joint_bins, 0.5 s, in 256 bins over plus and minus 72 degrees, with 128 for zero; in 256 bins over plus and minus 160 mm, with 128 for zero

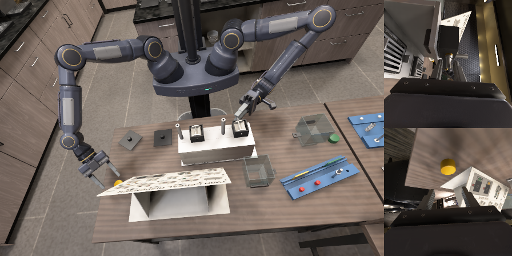R joints 46 54 16 71 27 39 -103, 605 -411 85, 55 45 -71, -64 77 0, 66. L joints 71 60 32 129 85 48 74, 413 164 162, 70 -72 0, 0 0 100, 26. Torso joints 572. Base. Camera 896 22 832, -56 -7 -83, 6 99 -13

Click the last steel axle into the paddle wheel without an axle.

128 128 128 128 128 128 128 154 137 115 125 128 115 133 122 60 128 128 128 128
